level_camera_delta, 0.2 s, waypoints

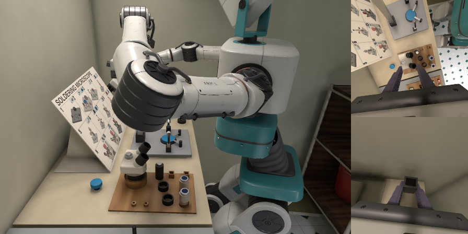R -382 475 1163, -67 74 3, 4 0 100, 38. L -94 298 606, 0 100 0, 99 0 -14, 50. Base. Camera 535, 1 43 90, 100 -3 0

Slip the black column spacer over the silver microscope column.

R533447508500500500490 L500500500 B500500500
